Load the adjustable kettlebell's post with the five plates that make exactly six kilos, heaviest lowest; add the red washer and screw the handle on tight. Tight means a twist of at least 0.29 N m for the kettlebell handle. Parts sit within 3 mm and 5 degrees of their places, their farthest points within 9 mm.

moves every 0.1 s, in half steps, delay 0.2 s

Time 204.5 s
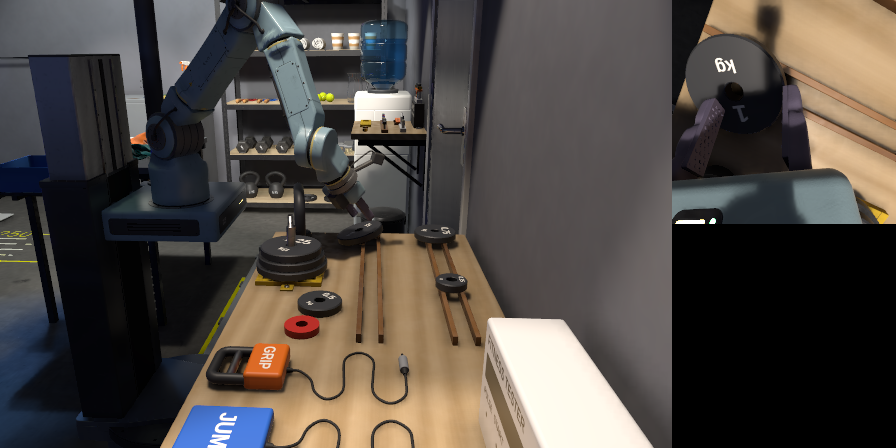C518 R519591531554581524556487418052e459482551

hold
R498500499500500500500
hold
R500502500
R503510499500500496500
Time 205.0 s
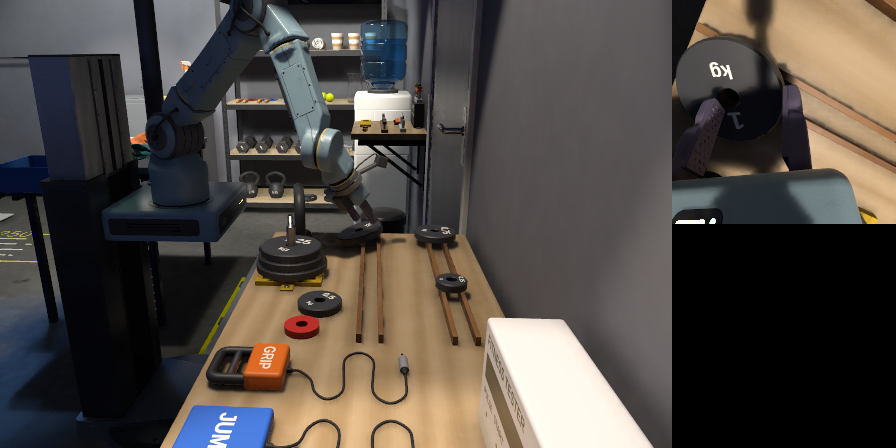C518 R520593531553582521558484420052e460483552

R503520499499500491500
R503524497
R503522497
R504516500
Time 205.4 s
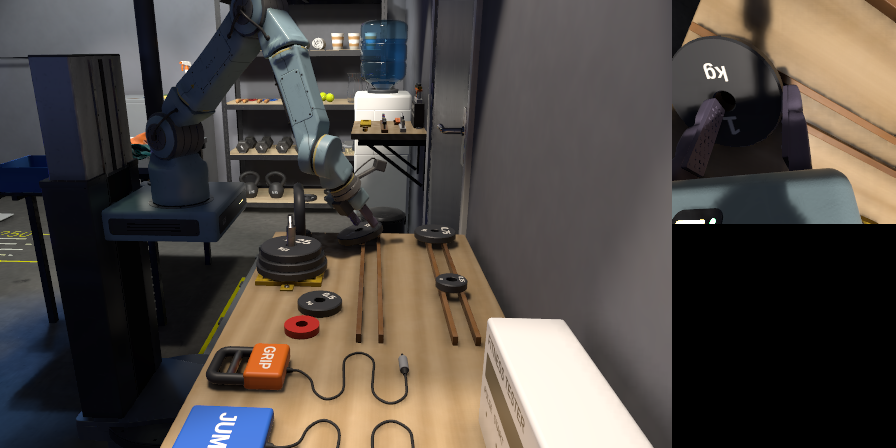C518 R520596531556580521557481420052e461484550

R503510499
R499508497499500502500
R497508497495502507500
R497508497490504515500
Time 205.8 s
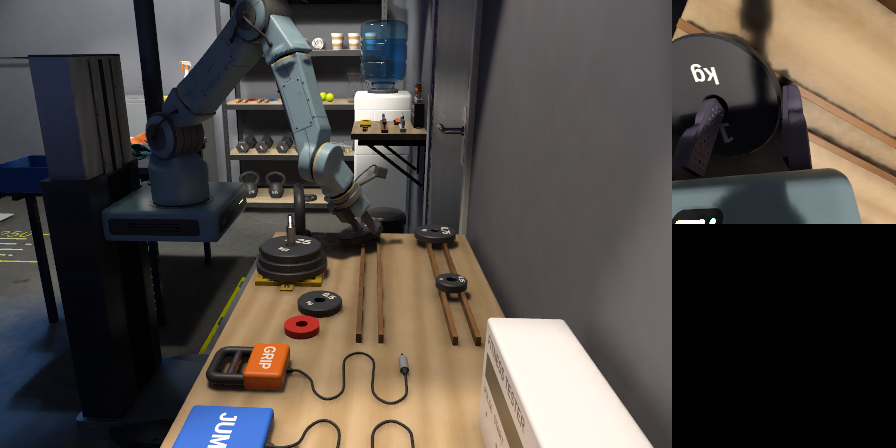C518 R521599531556580521557481420052e462487548

R501508498484504524500
R504510500481506527500
R506510500480506524500
R508512501482506523500
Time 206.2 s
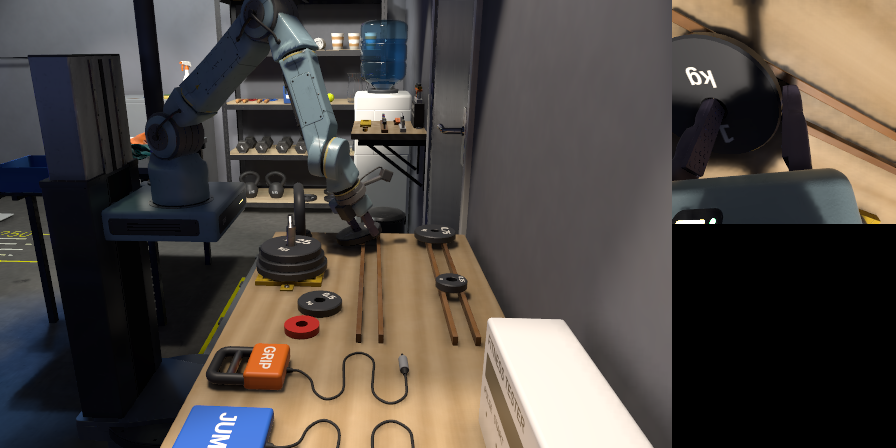C518 R521600531545588513558482420052e465486553

R510512502484506519460
R508508501489504511460
R506504502495504502460
R505502498498502499460
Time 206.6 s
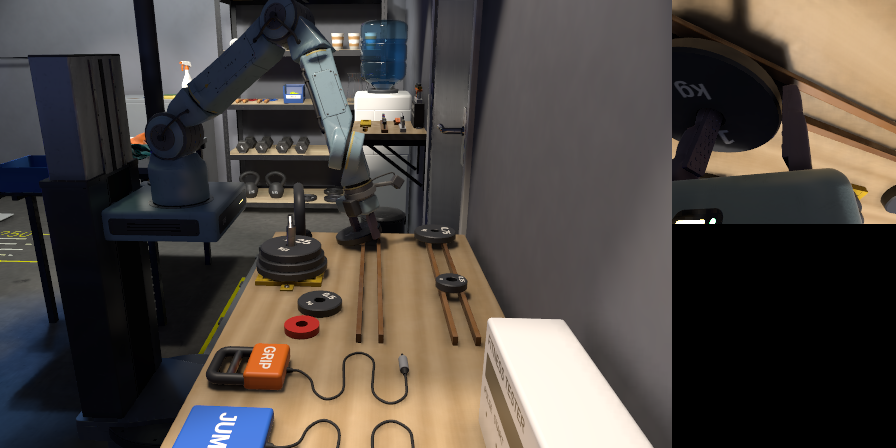C518 R521602531530595500559482421049e473489568

R504502500501502498490
R504502500501502498490
R504502500501500498490
hold
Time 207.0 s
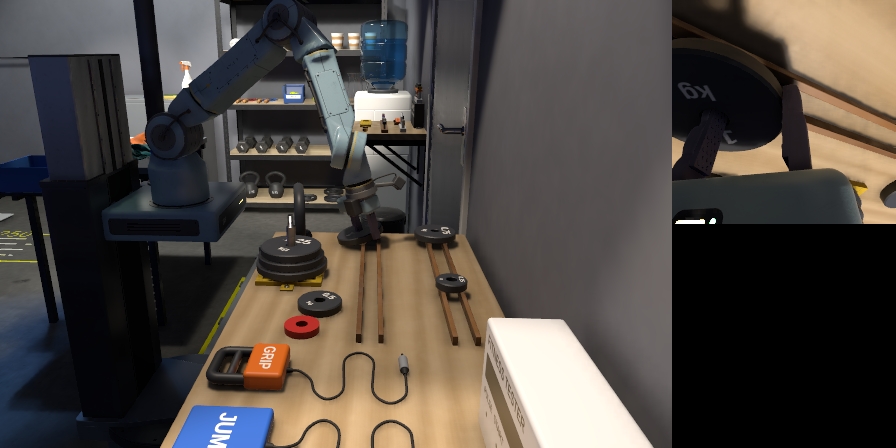C518 R521602531529596499558482420047e474489570

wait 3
R497480497501506498500
R488458493503512499500
R472434485506522500500
R465422475507530503500
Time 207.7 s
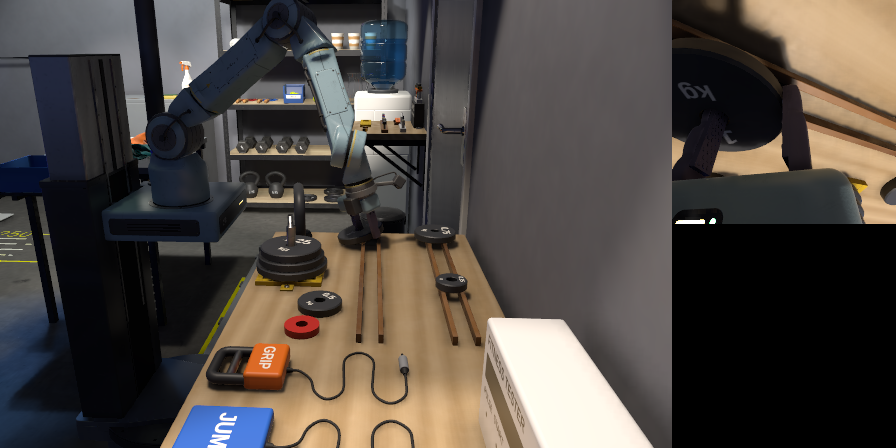C518 R521600530530596497555481419047e474488571

R463424462507536503500
R464434456507538503500
R463442447507538503500
R464444445508536501500
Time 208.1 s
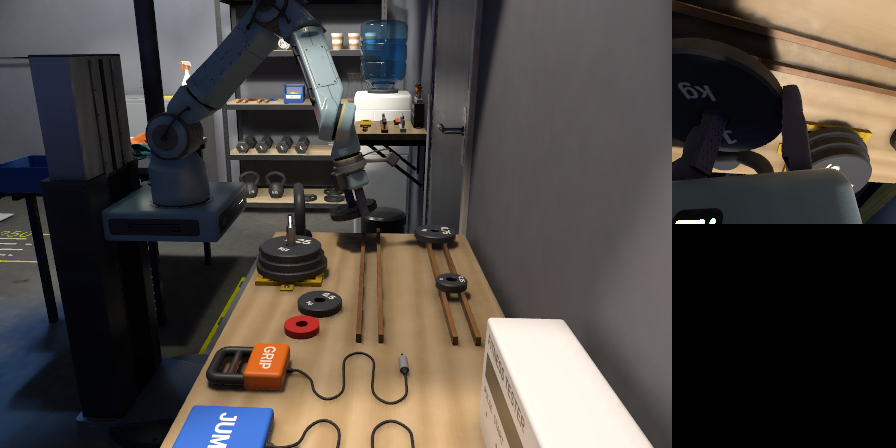C518 R514586524527596494535484408047e468481576

R463448440508536501500
R460454439507536503500
R460458439507536503500
R458460438508538501500
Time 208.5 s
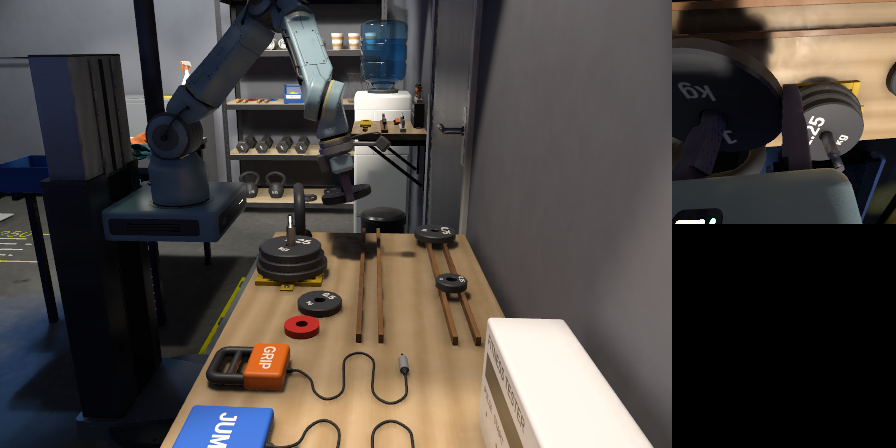C518 R506575511524597491509489401047e465478576

R456464437508538501500
R454468437508536501500
R453472439508536501500
R451476440508536501500
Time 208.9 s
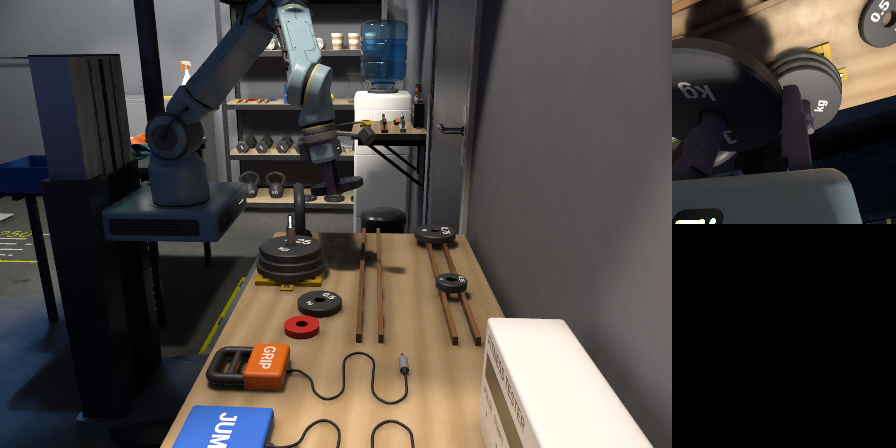C518 R497568497519598489481493402047e465479572

R450482442508536501500
R445486442508536501500
R442494445508536501500
R440498451508536501500
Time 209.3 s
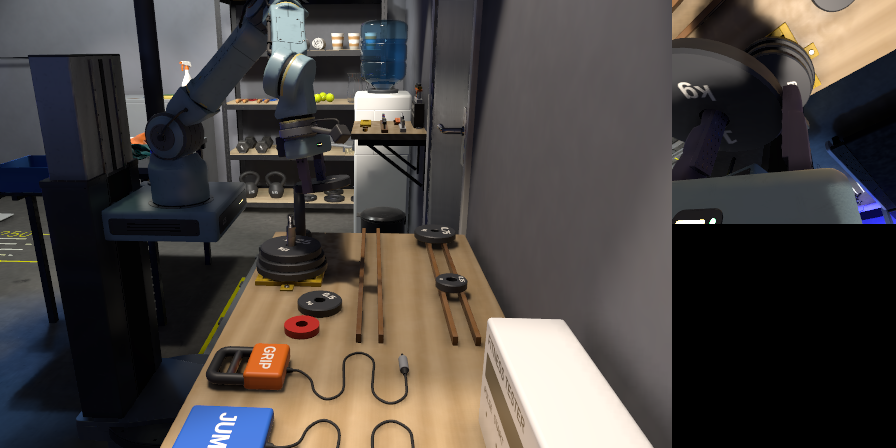C518 R487564483514598489454496411047e466482564

R437506452508536501500
R440512457507536498500
R439522465507536498500
R436530472506536500500
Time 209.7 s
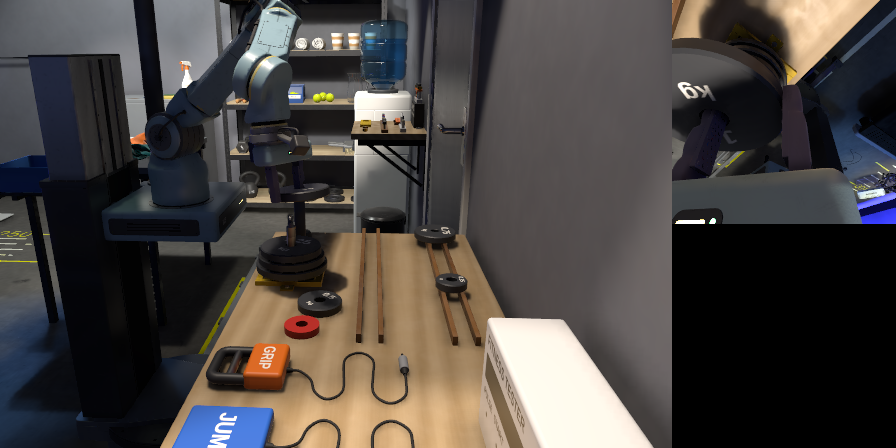C518 R474566472509599490432499427047e467487555

R440538478508536501500
R443544486509536499500
R447550492507536498500
R451554498507534498500
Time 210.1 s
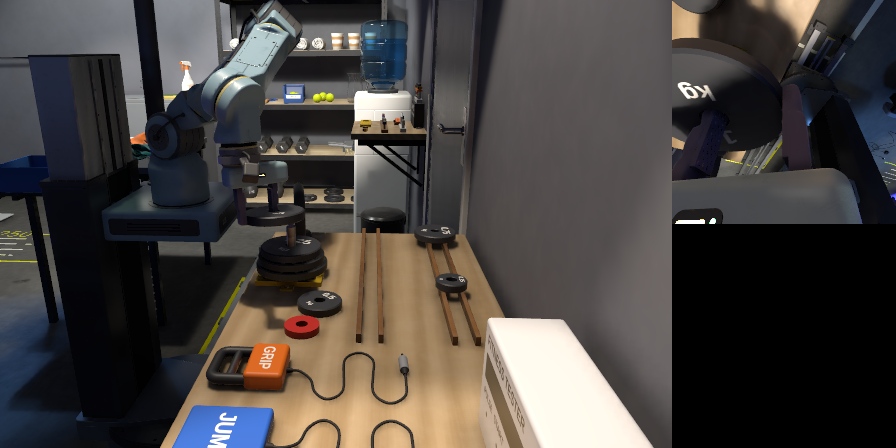C518 R461574465504600492414500449047e468494546

R459558505507534498500
R465562508507536498500
R473566513505536498500
R480566513504534500500
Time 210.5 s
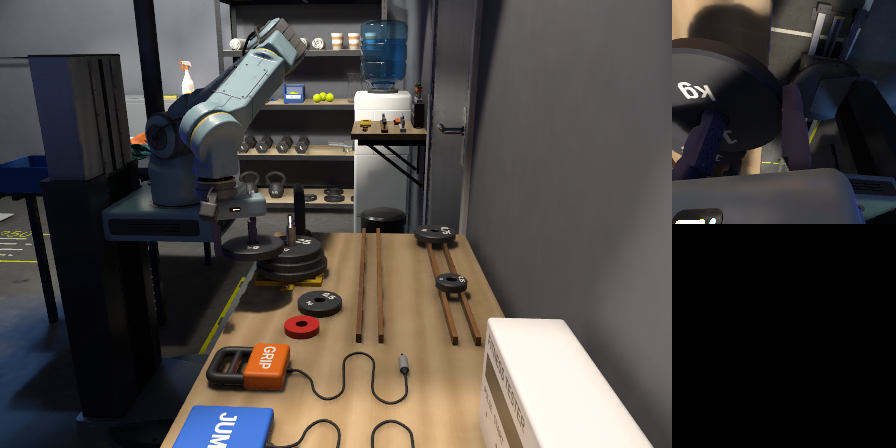C518 R451588465501600495403500474047e470502540

R485560516504532500500
R492554514505528498500
R498540510503518497500
R500524504
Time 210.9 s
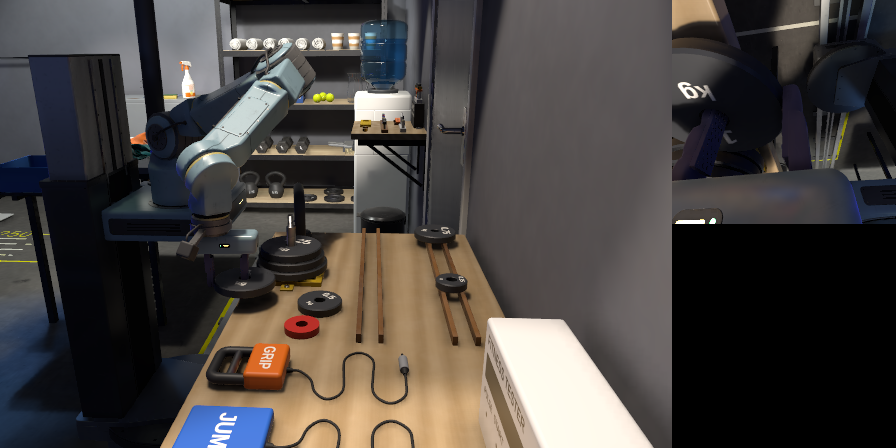C518 R446603468498600499400498500046e474514536

R501508503
hold
hold
R497502501501500498510
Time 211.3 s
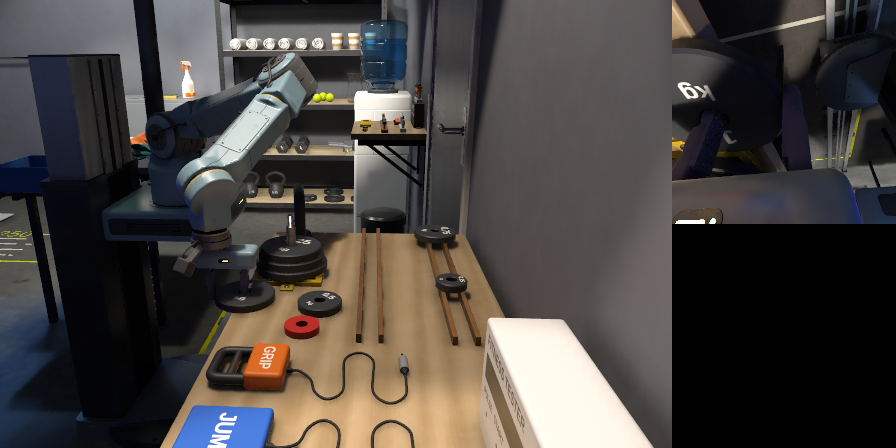C518 R446609468500600500400500505047e475519534

R496502500500500500504
hold
hold
hold
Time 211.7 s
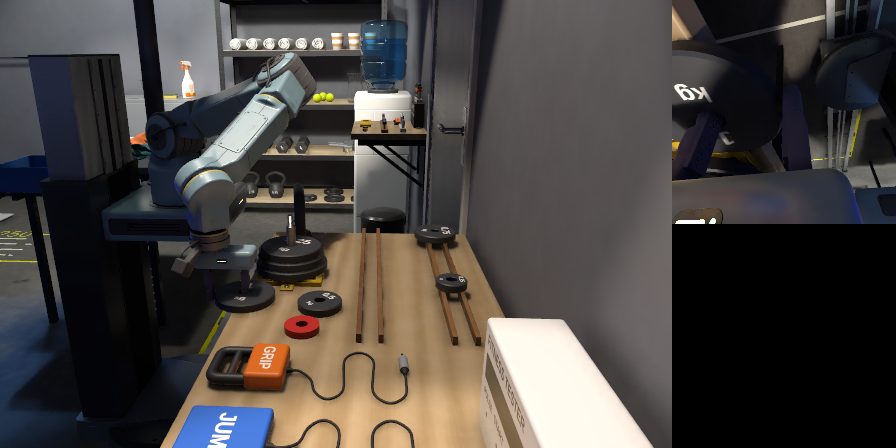C518 R446609468500600500400500506051e475519534

hold
R500482500
R497464501501500496500
R497470501499500487500
R498488499497500475500
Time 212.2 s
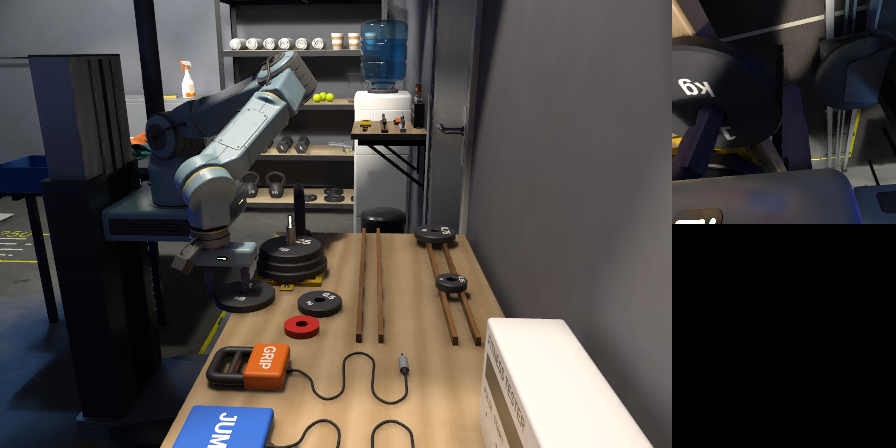C518 R446606468500600500400500505051e475518534

R497498501498500467500
R496502500499500465483
R498502499497500464500
R500504500498500463500
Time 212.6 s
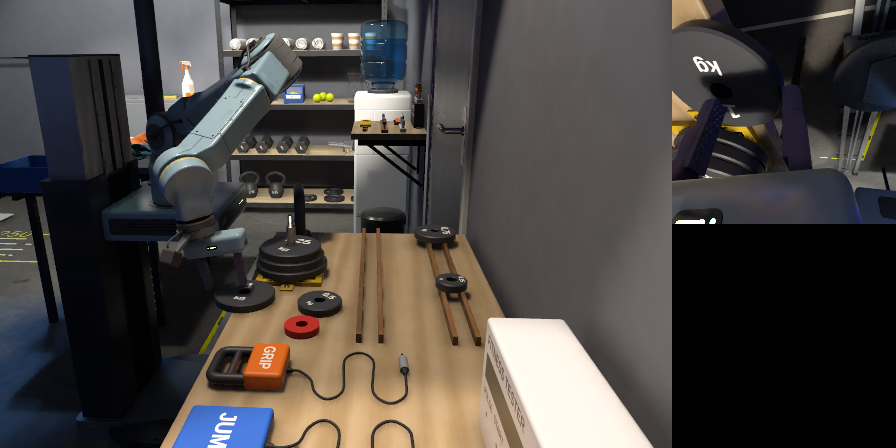C518 R445604469520598499402520506050e468510531

R497504501497500464500
R498506499497500464500
R500506500499500465500
R498506499499500465500
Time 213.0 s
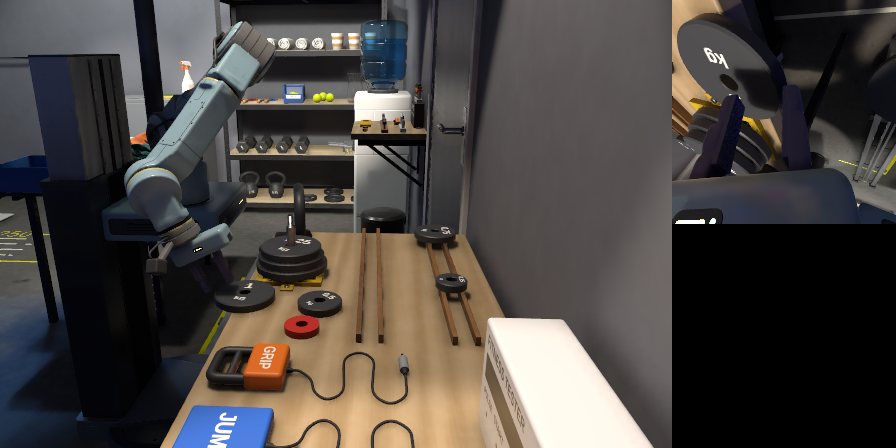C518 R445605469545589497411545505034e456505522

R500506500498500463500
R500506500497500464500
R500506500497500464500
R497506501498500463500
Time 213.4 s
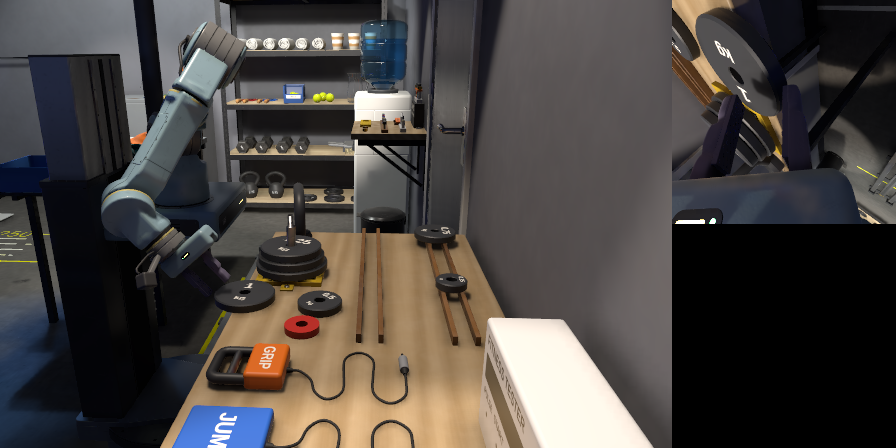C518 R445606469568574496427568504034e443505513

R497508501498500463500
R498508499497500464500
R500506500497500464500
R500506500497500464500
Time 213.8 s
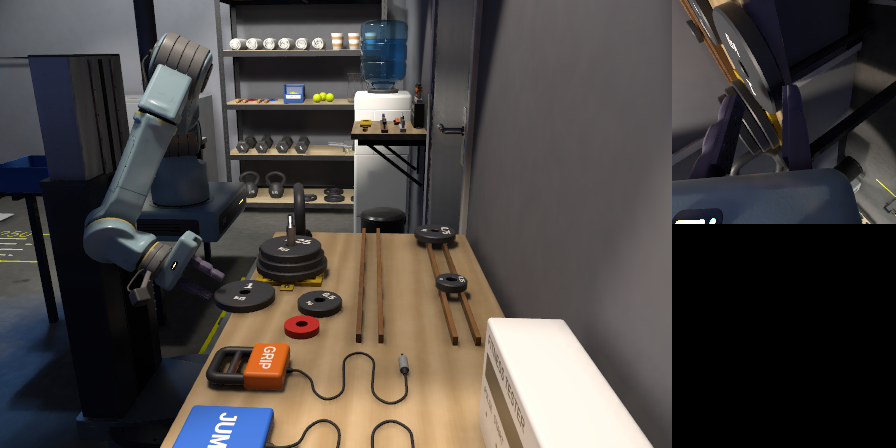C518 R445607469585552495448585503034e430510504

R500508500497498464500
R500508500498498463500
R497508501499500463500
R497506501499500465500
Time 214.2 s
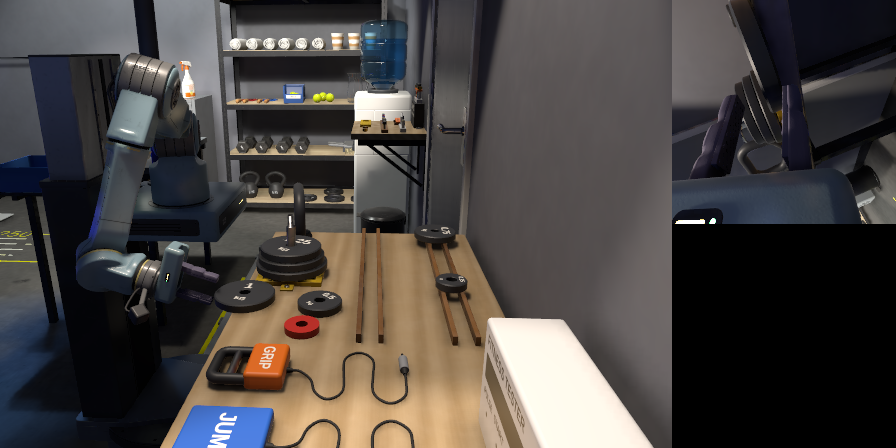C518 R445609469596527495473596501034e416518497

R498506499497500471500
R498504499498500478500
R500502500501500487500
R500502500500500496500
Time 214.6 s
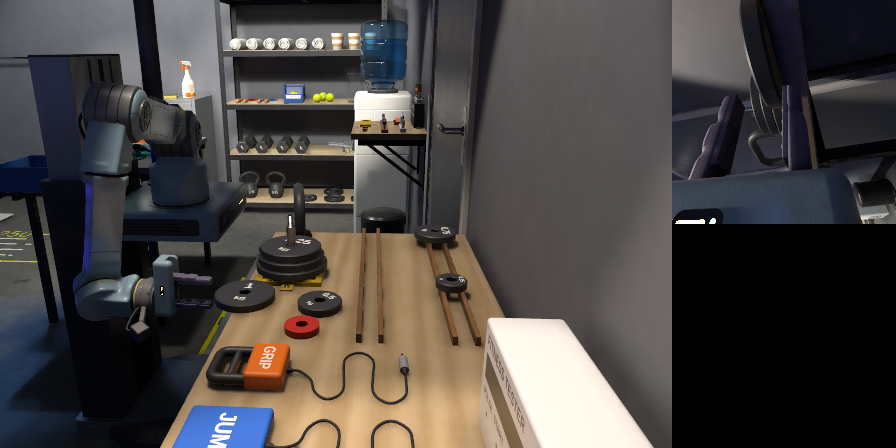C518 R444610469600504494496600499034e403529492

hold
R500500500
R504500500
R524500499
R544498498502500501487
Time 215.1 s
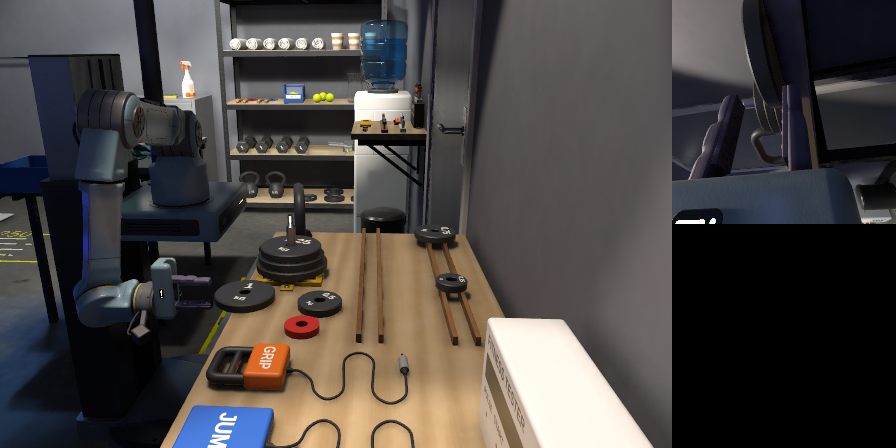C518 R444610469600500494500600499034e400531491

R550494498
R542490497
R524492499
hold
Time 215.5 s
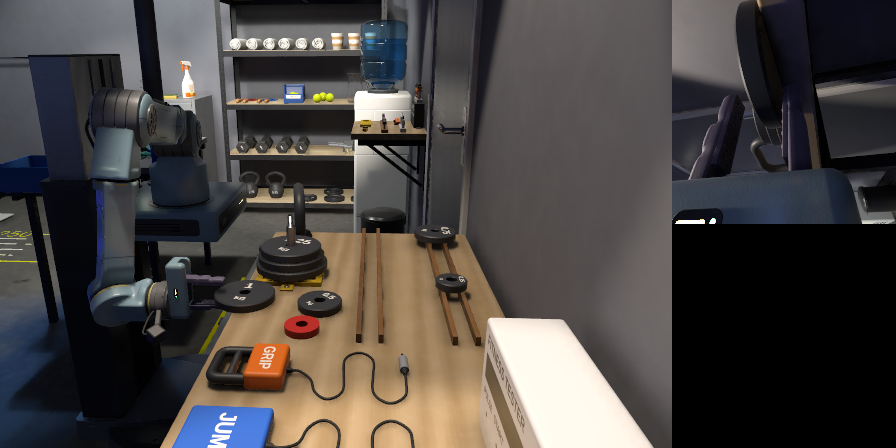C518 R452610468600500494500600500034e407531492

R500500500
R500500500500500500468
hold
hold
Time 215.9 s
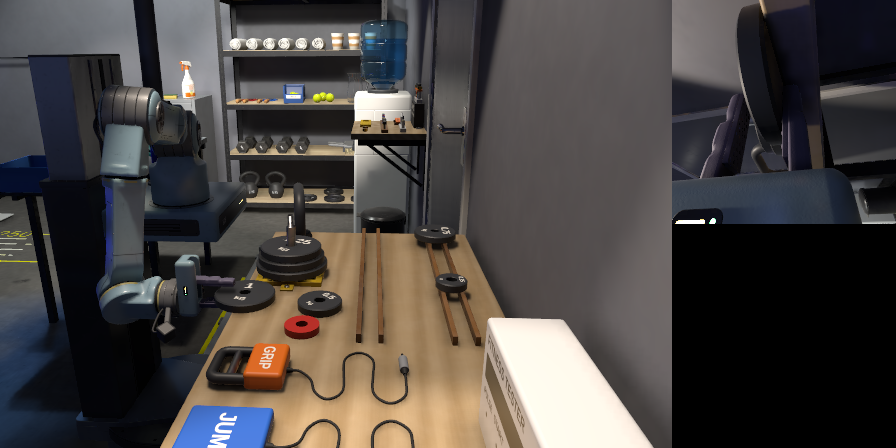C518 R455609468600500494500600500022e409530492

hold
hold
hold
R500476500
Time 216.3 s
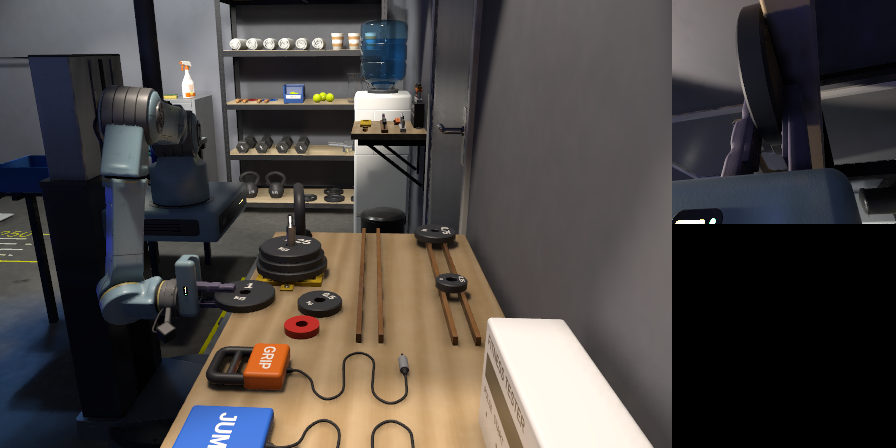C518 R455609468600500494500600500016e409530492

R501450503
R508416512
R513398522
R520394536
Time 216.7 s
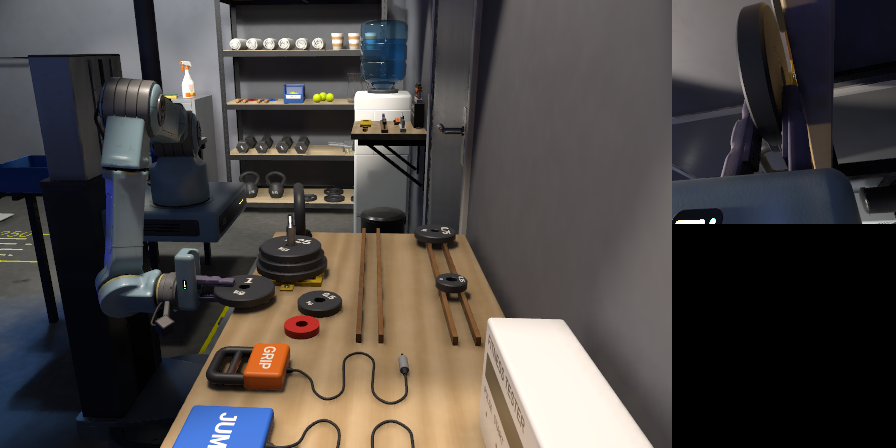C518 R455604469600502494498600500016e410525494

R528402548
R537416560
R542428568
R548452575
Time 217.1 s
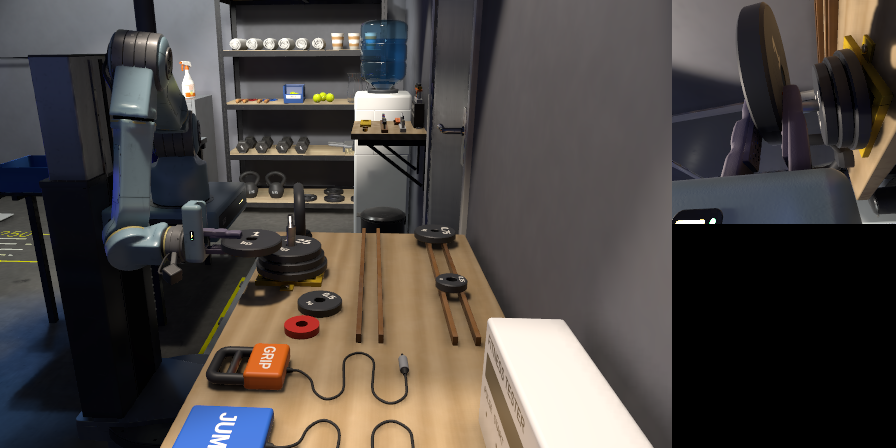C518 R459584476600502494498600500016e413504503

R551474572
R547496561
R537508549
R519510527
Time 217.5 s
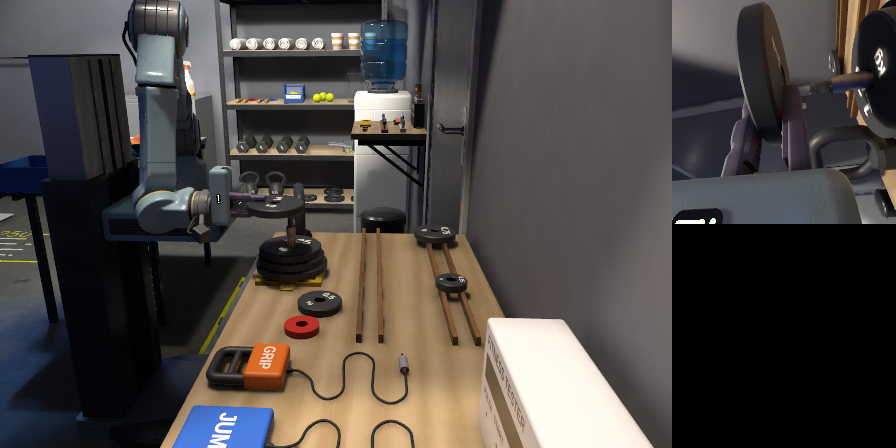C518 R469573491600502494498600500016e420492512

hold
hold
hold
R500512500500500496500
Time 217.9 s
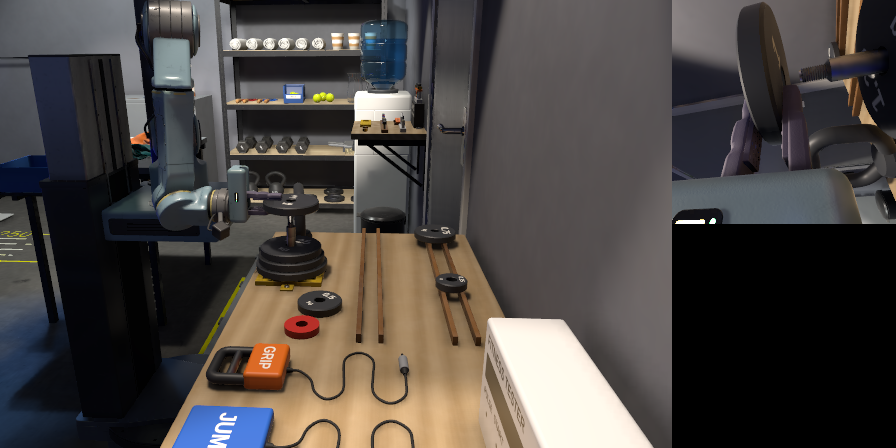C518 R474575498600502494498600500016e424493513

R499526502498500493500
R498534499500502496500
R498532499
R499534502500500504500
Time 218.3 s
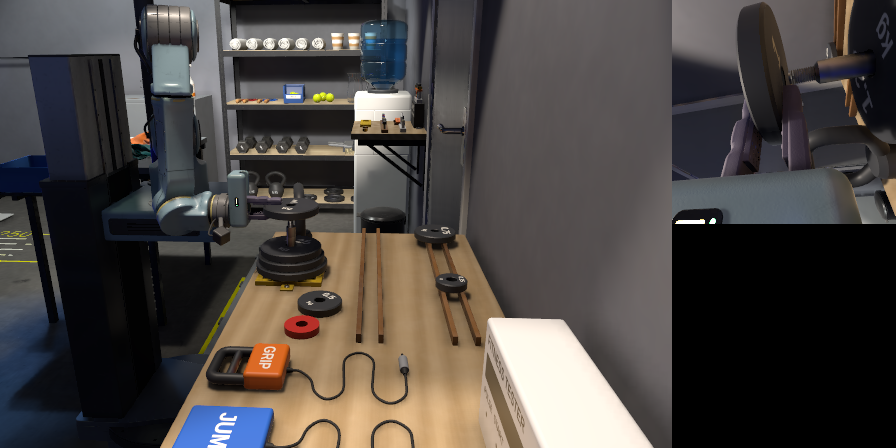C518 R474578498600500494500600500016e424497510

R499534502501498509500
R500528500500500506500
R500524500500500504500
R500512500
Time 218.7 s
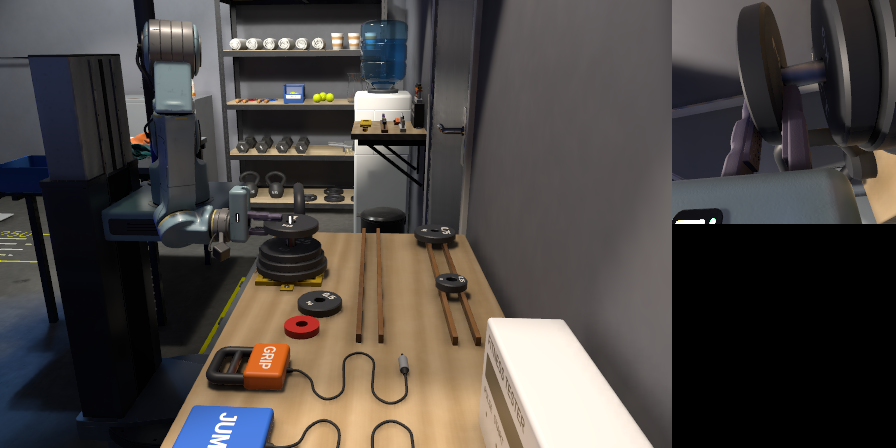C518 R474586498600505494495600501016e426502507

hold
hold
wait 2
R502498501500500500510
hold
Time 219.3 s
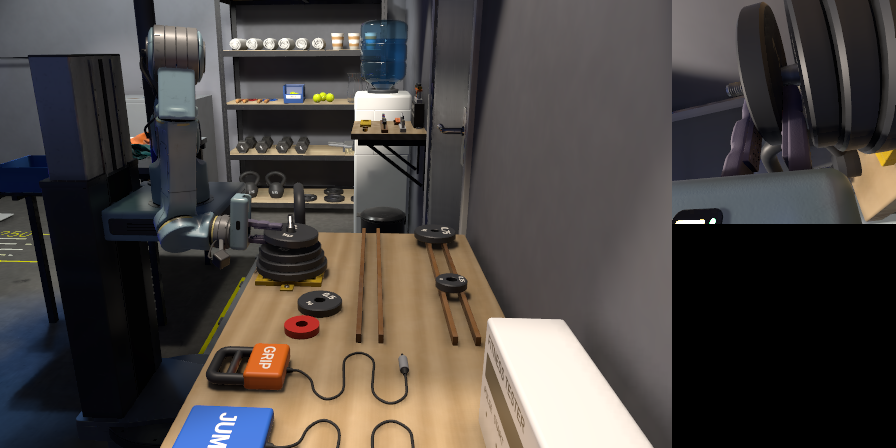C518 R473590498600508494492600501016e427505506

hold
R502496501499500497500
hold
hold
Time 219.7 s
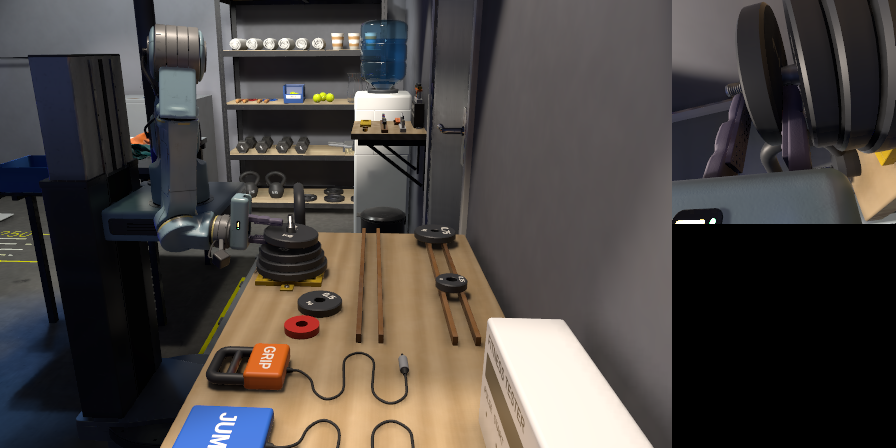C518 R473590498599509494491600501026e428504506

R482498502e473502492
R462498504
R445498504
R445494504499500502500
R460478499497502514500
